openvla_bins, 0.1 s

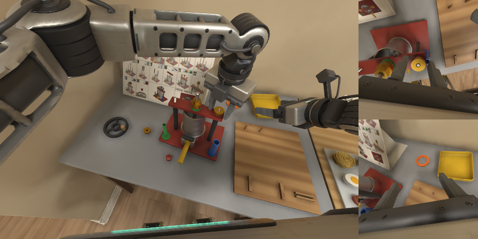R 306 -41 468, -23 -18 96, 95 -24 18, 90. L 120 -28 430, 0 59 81, 72 56 -41, 44. Base. Head -4 54. Camera 529, 0 -59 -81

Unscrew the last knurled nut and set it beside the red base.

128 128 128 128 128 128 209 128 128 128 128 154 165 102 128 128 128 128 128
